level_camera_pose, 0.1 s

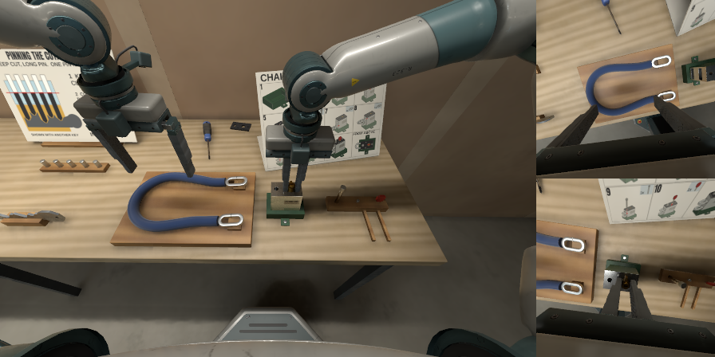R 60 404 314, 0 100 0, 100 0 -1, 19. L -242 334 308, 0 100 0, 100 0 -9, 128. Base. Head 0 50. Camera 517, 0 77 64, 100 0 0
R515601329500600500600500499019 L439583327500600500600500491128 B500500500 E500500

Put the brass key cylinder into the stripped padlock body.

R515603328500600500600500499000 L440583327500600500600500491128
